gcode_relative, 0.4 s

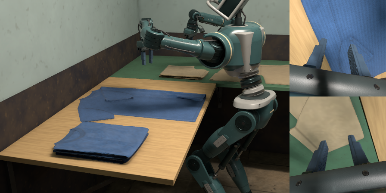R 470 -224 1014, 22 2 -98, -10 100 0, 39. L 437 253 1014, 0 0 -100, 16 99 0, 41. Base. Camera -769 1792 1489, 59 -74 -33, -79 -62 -3

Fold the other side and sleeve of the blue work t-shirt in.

M100 (base) -0.7 22.4 3.7
